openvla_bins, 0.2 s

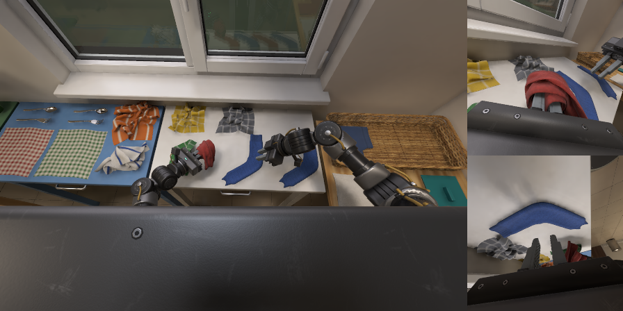R 110 -2 784, -52 21 83, -32 85 -41, 21. L -112 -29 803, 70 -54 47, 71 62 -33, 4. Base. Head 0 64. Camera 1604, 0 -44 -90

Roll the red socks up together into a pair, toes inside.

128 130 133 127 128 124 50 124 132 130 126 126 125 12 128 128 128 128 128
